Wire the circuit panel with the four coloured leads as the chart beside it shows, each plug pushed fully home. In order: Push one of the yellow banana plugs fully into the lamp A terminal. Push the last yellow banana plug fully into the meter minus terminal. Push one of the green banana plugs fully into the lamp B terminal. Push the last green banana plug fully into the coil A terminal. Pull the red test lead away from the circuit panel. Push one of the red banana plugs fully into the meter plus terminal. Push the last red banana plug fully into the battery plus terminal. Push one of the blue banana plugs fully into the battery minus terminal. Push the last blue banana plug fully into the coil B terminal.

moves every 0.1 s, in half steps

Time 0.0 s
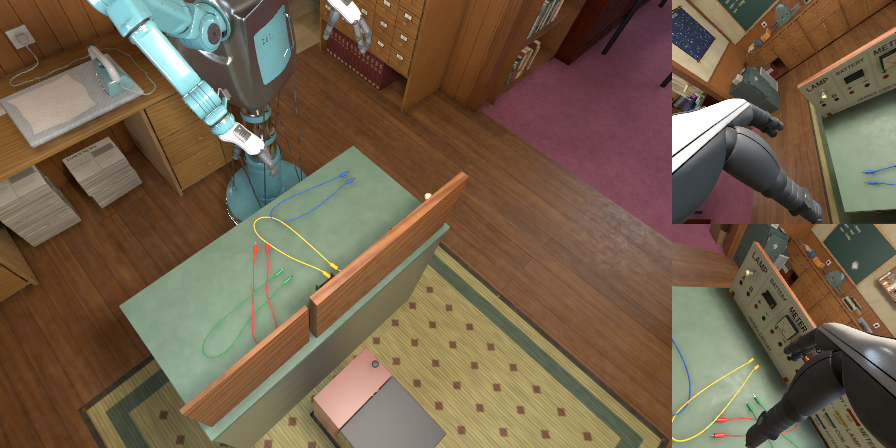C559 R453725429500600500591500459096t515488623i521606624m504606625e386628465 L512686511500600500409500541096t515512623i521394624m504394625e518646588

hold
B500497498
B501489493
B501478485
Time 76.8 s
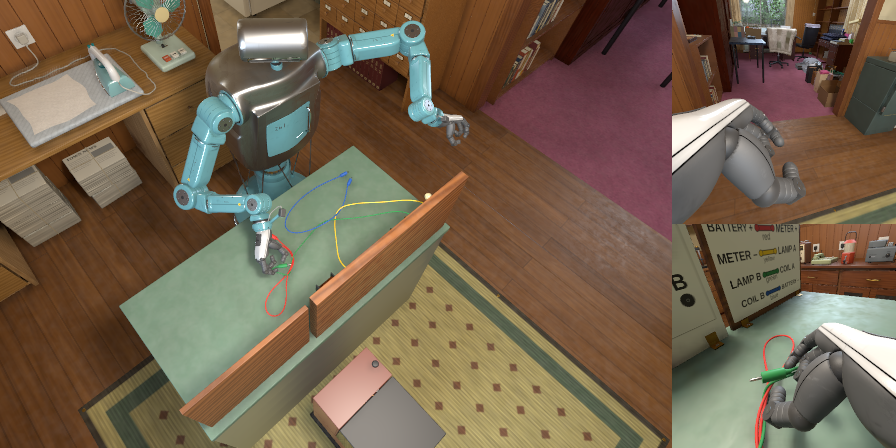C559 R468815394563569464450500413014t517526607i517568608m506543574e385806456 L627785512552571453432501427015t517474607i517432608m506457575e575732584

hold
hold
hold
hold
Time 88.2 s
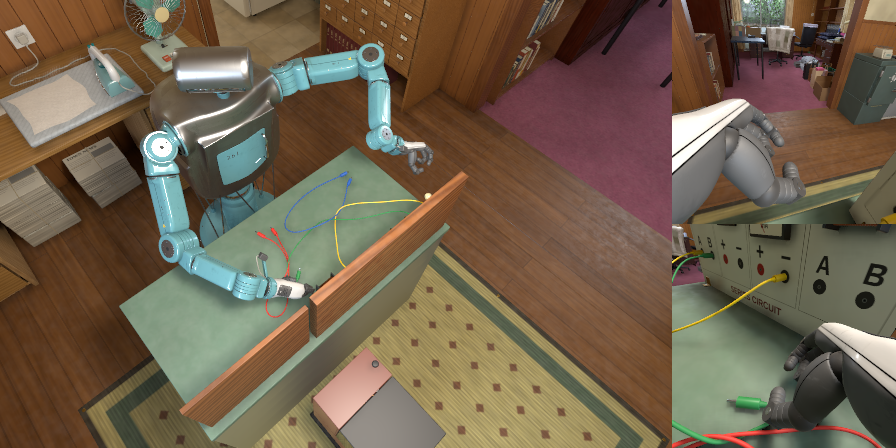C559 R485817382523580555592500461015t517526607i517568608m506543574e390792399 L590785478552571453432501426015t517474607i517432608m506457575e537732550

R495510522506478499500
R494516529509472498500
R493520533509472498500
R494524529507476497500t500501500
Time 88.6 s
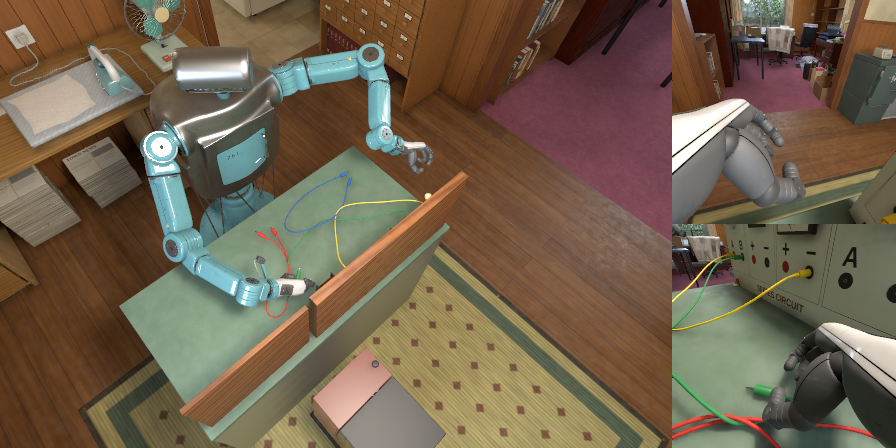C559 R483820387514577563598500478015t517526607i517568608m506543574e393792400 L590785478552571453432501426015t517474607i517432608m506457575e537732550

R498526520504486499500
R500524510
R501518506
R500512502
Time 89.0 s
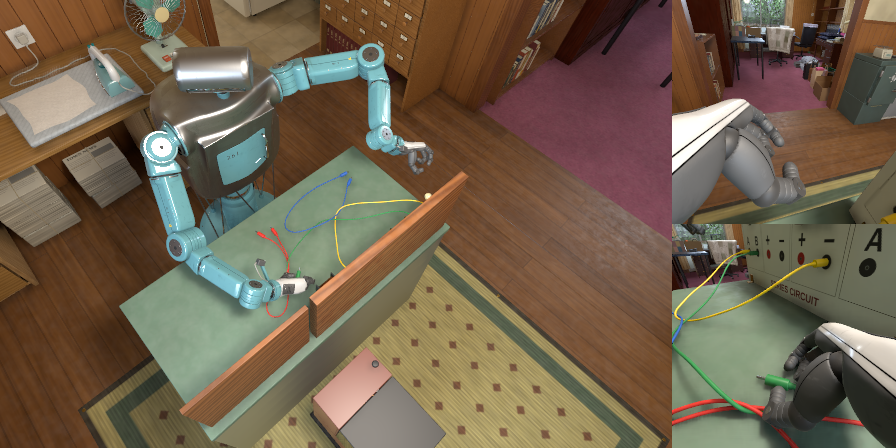C559 R483825390511575565599500484014t517526607i517568608m506543574e395793401 L590785478552571453432501426015t517474607i517432608m506457575e537732550

Rt500500499
hold
hold
hold
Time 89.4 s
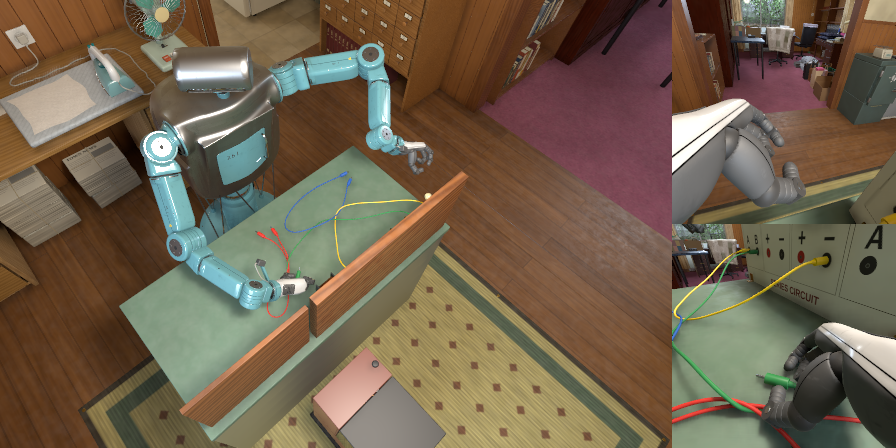C559 R483825390510575565599500484014t518526606i517568608m506543574e395793401 L590785478552571453432501426015t517474607i517432608m506457575e537732550

hold
hold
Rt500504501i501495500
hold
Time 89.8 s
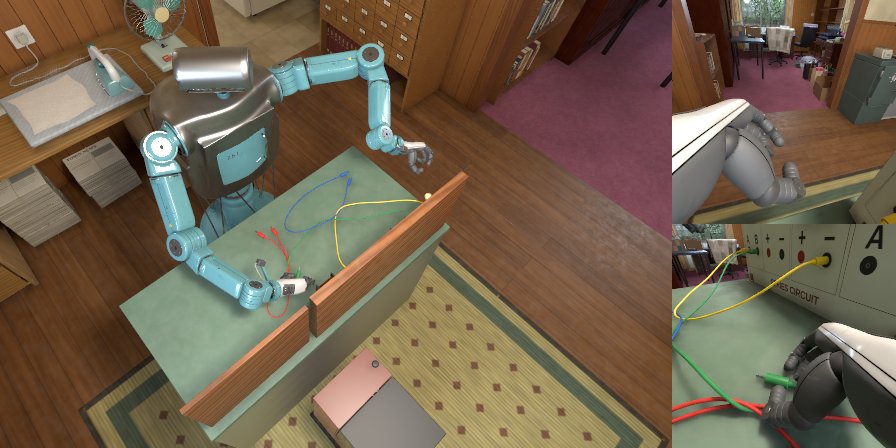C559 R483825390510575565599500484013t518526606i517566608m506543574e395793401 L590785478552571453432501426015t517474607i517432608m506457575e537732550

Ri501495500
Rt499504500i500495500
Ri500495500
Rt499500499i500495500
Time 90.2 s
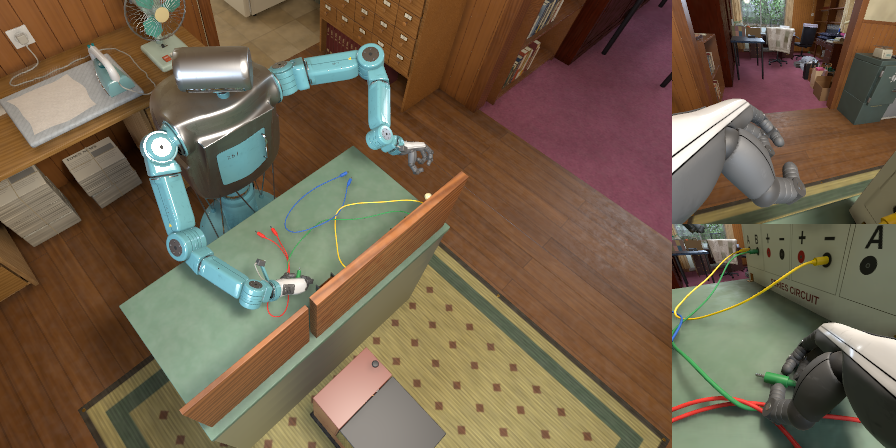C559 R483825390510575565599500484007t518529607i518560608m506543574e395793401 L590785478552571453432501426015t517474607i517432608m506457575e537732550

Rt499498499i501495500
Ri501495500
Rt499499500i501495500
Ri500495500
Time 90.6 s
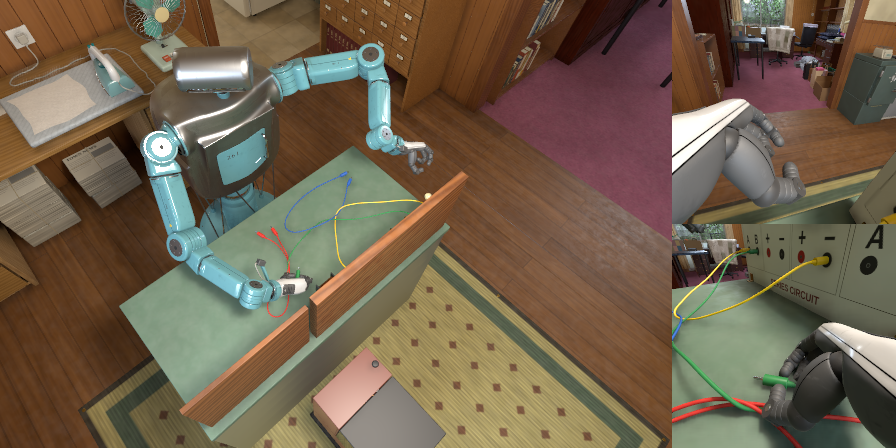C559 R483825390510575565599500484006t518528606i519554608m506543574e395793401 L590785478552571453432501426015t517474607i517432608m506457575e537732550

Ri500495499
Rt499500500i500499499
Rt499505499i501496497m500500499
Rt500509498i502492495m500500497
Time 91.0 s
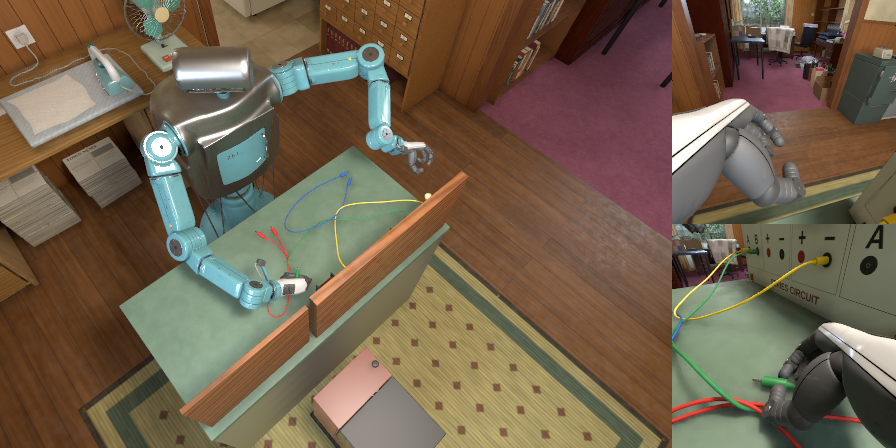C559 R483825390510575565599500484004t518528606i519552608m506543574e395793401 L590785478552571453432501426015t517474607i517432608m506457575e537732550

Rt500512496i502490493
Rt500511495i503488492m500500497
R502502500t499511494i503487491m500500497
R500498498i503486491m500500497
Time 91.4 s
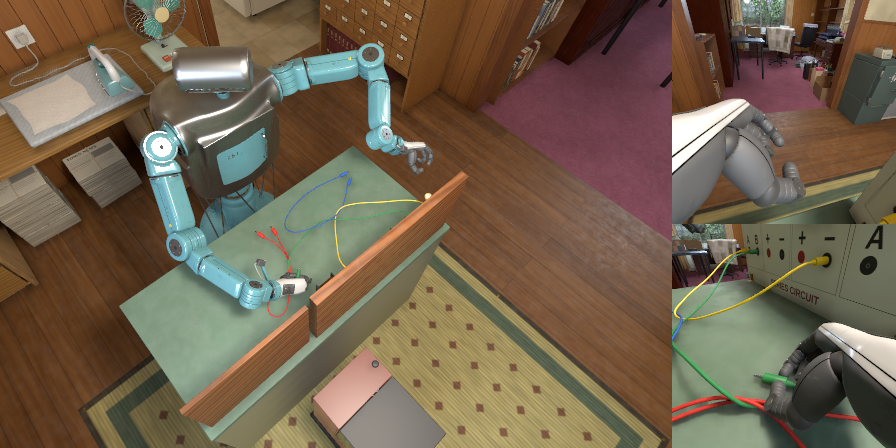C559 R483825390510575565599500484001t519532607i519554609m506544570e395793401 L590785478552571453432501426015t517474607i517432608m506457575e537732550

R501486496500506500500m500500497
R504468493502516502500
R506460489501524506500t500507495i503488492m500500497
R507460487502532509500t499504497i502490494m500500497e474496488
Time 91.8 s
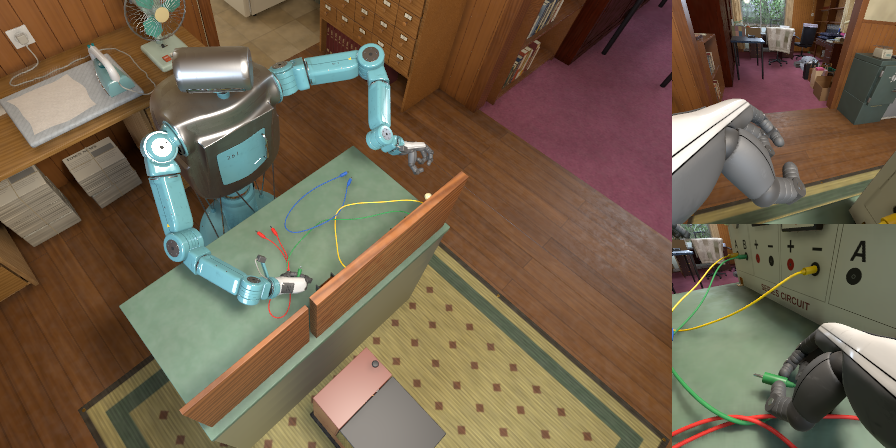C559 R484820389515576564597502475001t519532607i519554610m507544567e392793400 L590785478552571453432501426015t517474607i517432608m506457575e537732550

R508464490505536507500m500500497e471498492
R509470494505538507500t499505496i502489493m500501498
R511474496505538507500t500507495m500501498
R511478496505538507500t500508495i502487492
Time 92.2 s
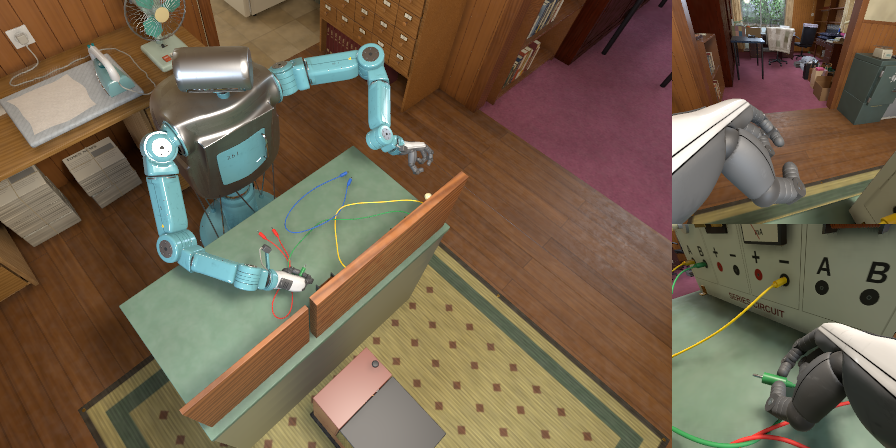C559 R486813387528575560586509449001t518533608i521554610m507544564e388793399 L590785478552571453432501426015t517474607i517432608m506457575e537732550

R511482496505538507500t500509494i500486491
R511482496507538508500
R511482498507538506500t501508495i502487491
R511484498507540506500t501504496i502490493
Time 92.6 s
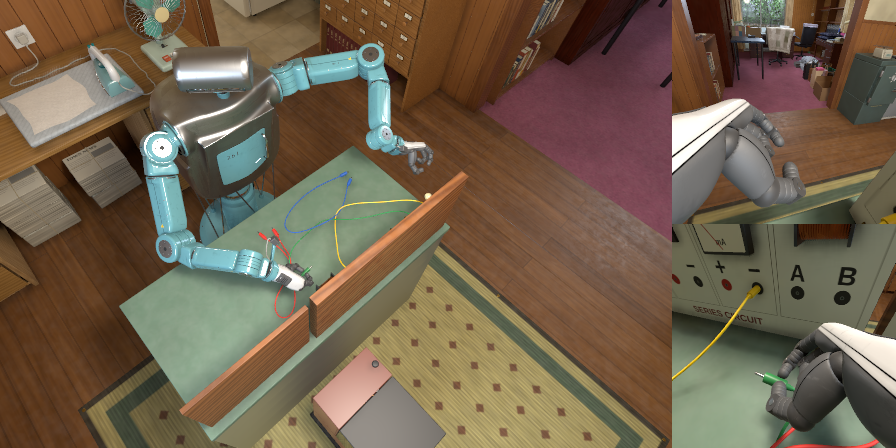C559 R489809386540574553568515428002t518533608i519554610m507545563e387794400 L590785478552571453432501426015t517474607i517432608m506457575e537732550

R511486498507540506500
R513486499507538506500
R511486498509538504500
R513486499509538504500
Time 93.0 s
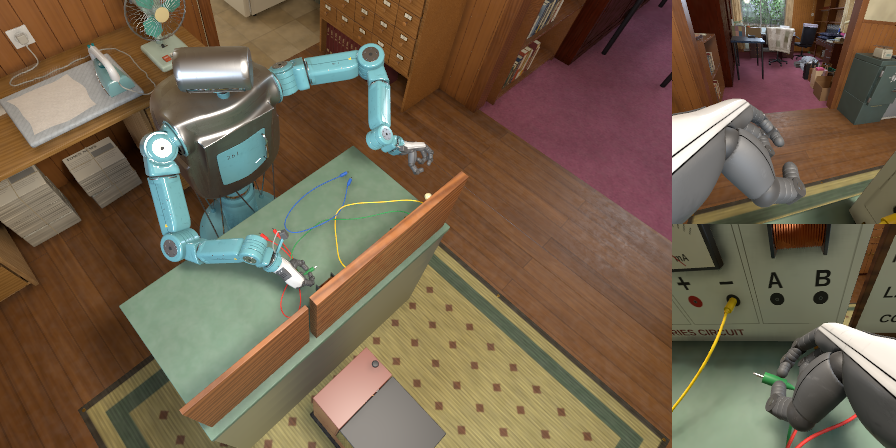C559 R492806385551573544544522413001t518533608i521554610m507545563e390795402 L590785478552571453432501426015t517474607i517432608m506457575e537732550

R511486496509538504500
R513486499508538502500
R513488497508538502500
R513490497510538502500
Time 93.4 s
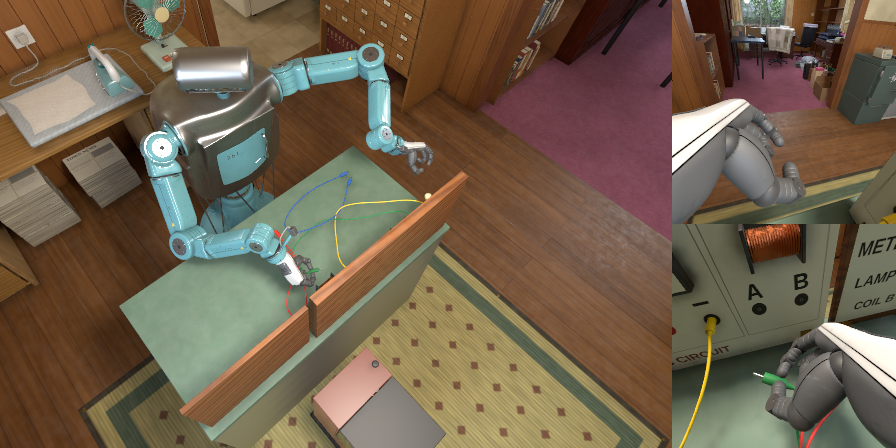C559 R495803384561572533518528406001t518533608i521554610m507545563e397796404 L590785478552571453432501426015t517474607i517432608m506457575e537732550

R513490497510538502500
R513490497508538502500
R515490495508538500500
R515490495509538498500e533482501
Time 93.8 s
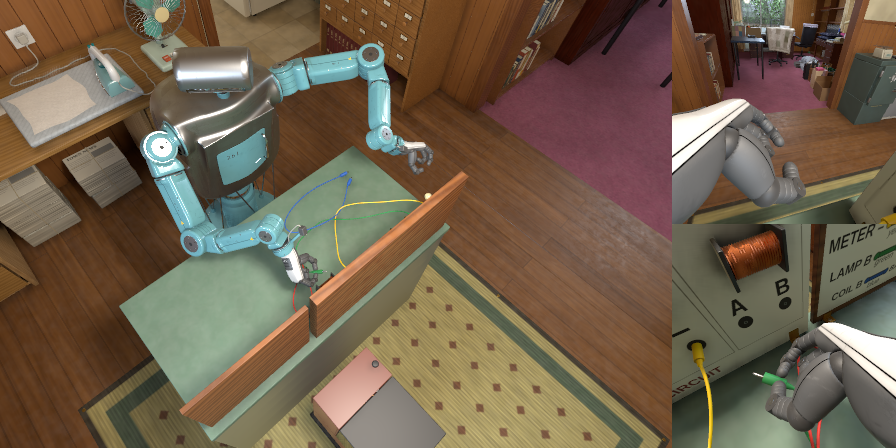C559 R498801383568570520491535407001t518533608i521554610m507545563e405795408 L590785478552571453432501426015t517474607i517432608m506457575e537732550

R516492493509538498500e525470487
R514492491508538500500e524464483
R516494491509538498500t502504497e528464485
R518494492509538496500e527464487
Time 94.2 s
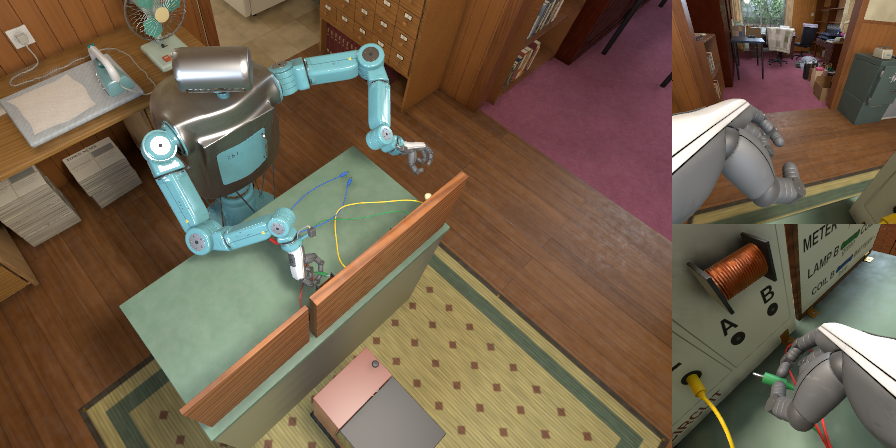C559 R501799380573569504466541415001t518533608i521554610m507545563e410789405 L590785478552571453432501426015t517474607i517432608m506457575e537732550

R519496488509538496500e531468496
R517496485509538496500e539476510
R519498486507536495500e541482519
R519500486505536495500e541484521
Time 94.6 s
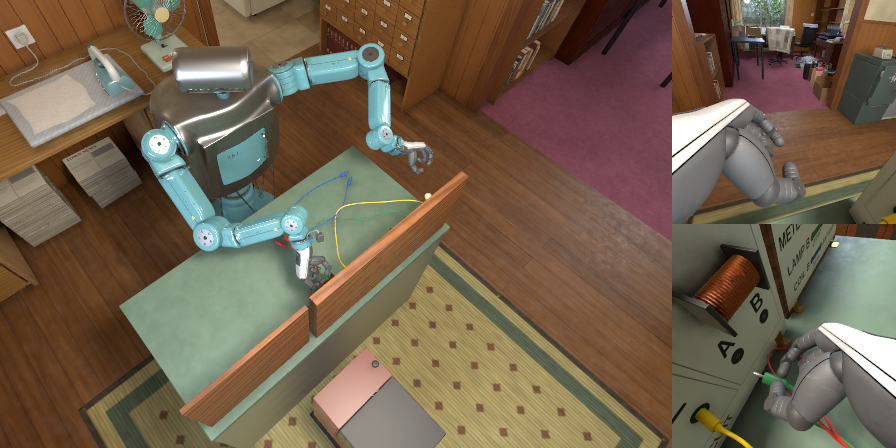C559 R505798377574566488446547430002t520532608i521554610m507545563e418783406 L590785478552571453432501426015t517474607i517432608m506457575e537732550

R517502485505530495500
R512502490503518497500
R505502495500508498500
hold
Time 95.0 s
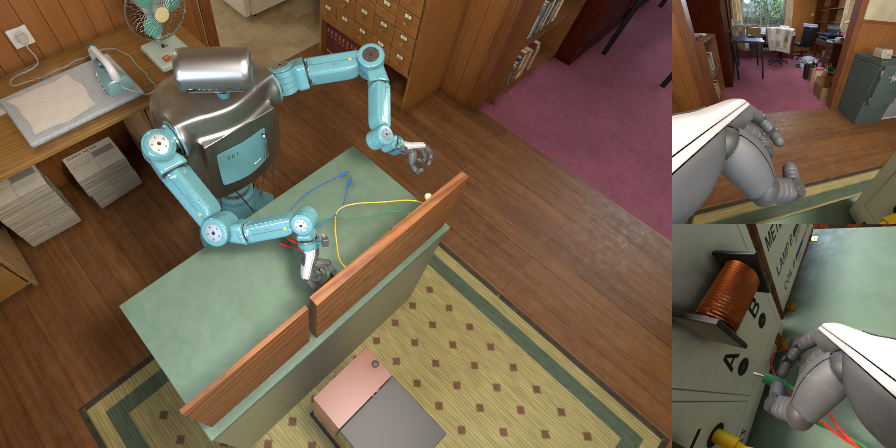C559 R508799374573565478437550440002t520532608i521553610m507545563e423781409 L590785478552571453432501426015t517474607i517432608m506457575e537732550

hold
hold
hold
hold
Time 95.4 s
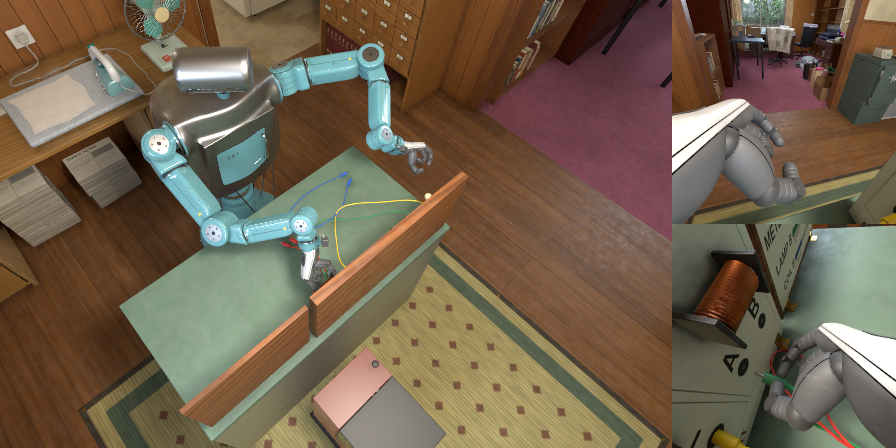C559 R508799374573565478437550440002t520532608i521553610m507545563e423781409 L590785478552571453432501426015t517474607i517432608m506457575e537732550

hold
hold
R492500500500502502500
R478500499497504503500
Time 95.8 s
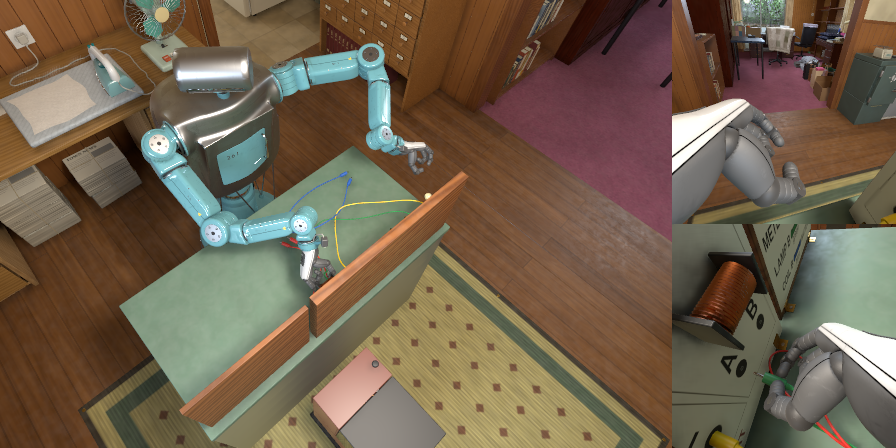C559 R507799374572565477436549441002t520532608i521553610m507545563e422781409 L590785478552571453432501426015t517474607i517432608m506457575e537732550

R450502493492506509500
R423506488485510515500
R408510480479514520500t500505496
R407512474479516522500t500507495i500489493e452514475
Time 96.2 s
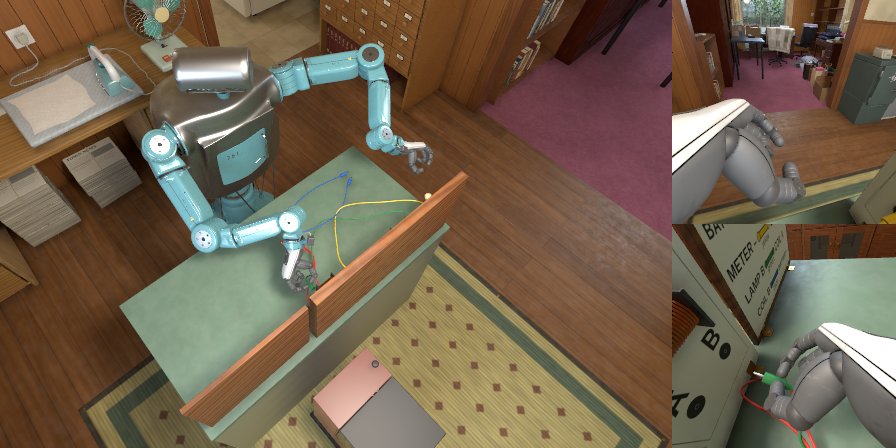C559 R490800371562569464427534441002t520532608i521554610m507545563e414786406 L590785478552571453432501426015t517474607i517432608m506457575e537732550

R418516470481516523500t500508494i500488492e458508477
R433518469481514521500t501509494i501487492e471522500
R441526469483512521500e484554537
R436536466483514521500t500506495i502490494e478552536
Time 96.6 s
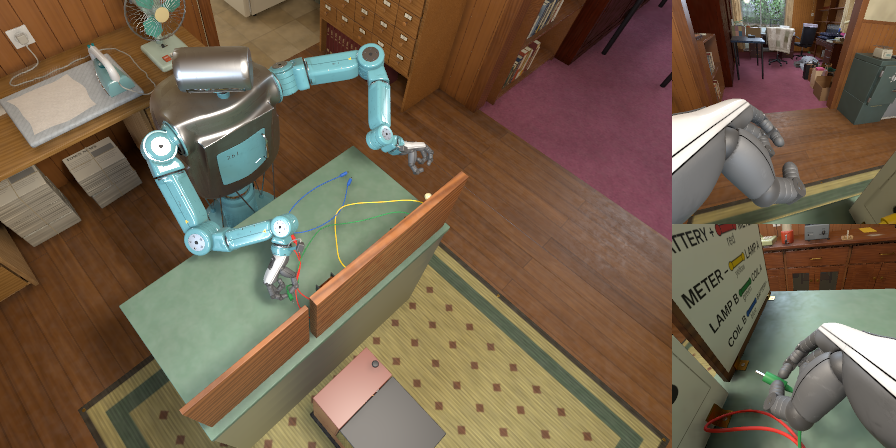C559 R475805364547572449418515445002t520532608i519554610m507545563e407792406 L590785478552571453432501426015t517474607i517432608m506457575e537732550

R434548465486514519500t500508495i502489493e466536515
R446548466488510516500t500506495i502490494e466530513
R460548475492506510500t500505496i502491495e477532524
R473538482494504507500e485528523
